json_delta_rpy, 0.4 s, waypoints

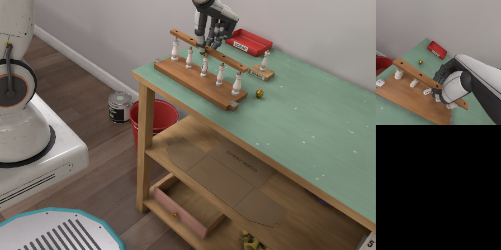R 699 1 953, 3 1 -100, 100 8 3, 20, tips 22 45 176, 34 86 178, 10 86 178, -14 59 81, -31 59 73. Camera -98 -655 1462, 58 50 -64, 72 -69 11

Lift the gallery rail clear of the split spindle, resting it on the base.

{"arm": {"position": {"x": 0.8, "y": -11.3, "z": 8.1}, "rotation": {"roll": -0.1, "pitch": 0.1, "yaw": 1.5}, "grip": 0.04, "thumb": {"thumb_x": 2.0, "thumb_y": 24.0, "thumb_z": -8.0}, "index": {"index_x": -2.0, "index_y": -11.5, "index_z": -3.8}, "middle": {"middle_x": -1.1, "middle_y": -12.7, "middle_z": -5.2}, "ring": {"ring_x": -0.8, "ring_y": 3.0, "ring_z": -1.7}, "little": {"little_x": 0.7, "little_y": -0.1, "little_z": 0.0}}}
